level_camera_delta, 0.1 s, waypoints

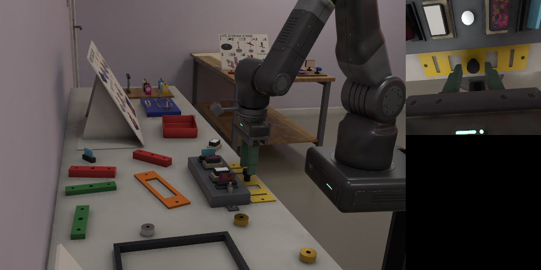R 125 399 963, 0 100 0, -25 0 97, 40. Base. Camera 443, 1 32 95, 100 -4 0

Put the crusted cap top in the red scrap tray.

R495473501500501500500 B500500500
